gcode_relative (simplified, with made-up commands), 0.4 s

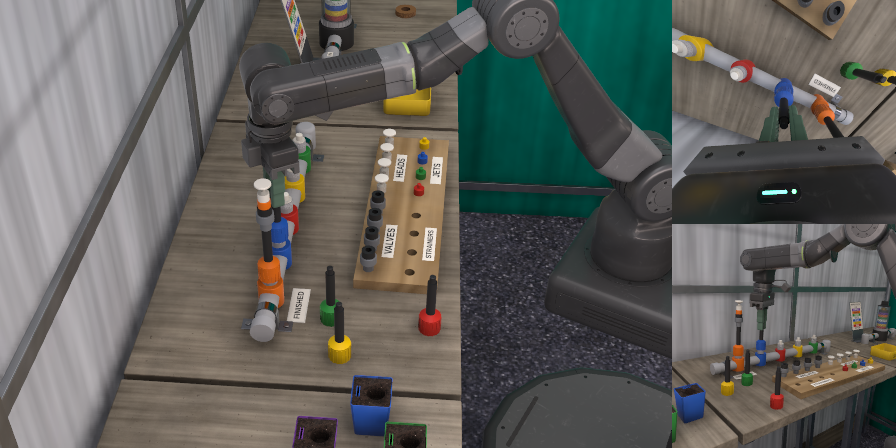R 557 400 154, 0 0 -100, -84 54 0, 14. Base. Camera -189 1369 1063, 43 -66 -62, -84 -53 -1

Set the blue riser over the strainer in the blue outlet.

G91 G1 X0.0 Y0.0 Z0.0 A-0.1 B0.2 C2.1 S28.6
